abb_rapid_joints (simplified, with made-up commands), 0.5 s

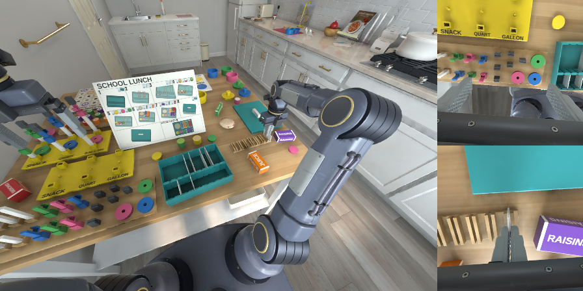R joints 18 21 -2 81 -19 72 -17, 462 -420 45, 0 0 -100, 3 -100 0, 2. L joints -18 9 -5 61 -20 113 5, 401 273 297, 0 0 -100, 0 -100 0, 110. Torso joints 392. Base. Head -19 49. Camera 46 -25 543, 62 -21 -75, -32 -95 0
T_ROB_R: MoveAbsJ [17.7,20.8,-2.4,81.5,-18.8,71.7,-16.9], v10, fine, tool0;
T_ROB_R: g_MoveTo 1.8;
T_ROB_L: MoveAbsJ [-17.9,9.4,-5.4,61.4,-20.3,112.5,5.3], v10, fine, tool0;
T_ROB_L: g_MoveTo 110.0;
Set_torso [391.9];
Set_base [0.0,0.0,0.0];
Set_head [-18.5,48.7];

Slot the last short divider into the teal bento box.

T_ROB_R: MoveAbsJ [16.0,18.7,-2.0,76.9,-18.7,78.7,-17.0], v100, fine, tool0;
T_ROB_R: g_MoveTo 1.1;
Set_base [0.1,-0.1,0.0];
